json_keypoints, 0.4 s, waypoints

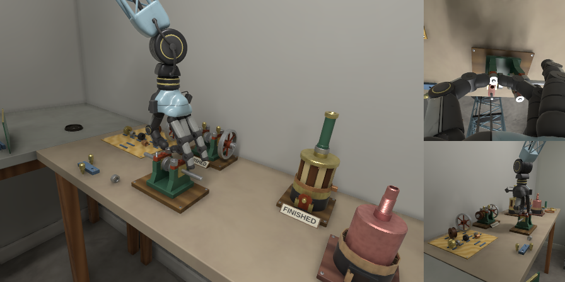R 609 -120 969, 0 -5 -100, -15 -99 5, 13, tips 0 -20 157, 30 100 175, 0 16 159, -30 97 176. Base. Camera 68 -464 1253, 87 35 -36, 40 -91 9
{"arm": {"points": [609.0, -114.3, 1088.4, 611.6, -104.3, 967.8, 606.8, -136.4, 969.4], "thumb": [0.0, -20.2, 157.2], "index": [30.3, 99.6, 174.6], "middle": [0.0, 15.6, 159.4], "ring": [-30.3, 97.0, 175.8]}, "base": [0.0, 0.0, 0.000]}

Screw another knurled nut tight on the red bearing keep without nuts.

{"arm": {"points": [608.5, -115.1, 1086.3, 609.6, -111.2, 965.9, 604.6, -130.8, 967.0], "thumb": [0.0, -2.1, 146.6], "index": [30.3, 97.6, 175.6], "middle": [0.0, -11.9, 141.6], "ring": [-30.3, 96.5, 176.0]}, "base": [0.1, 0.0, 0.001]}
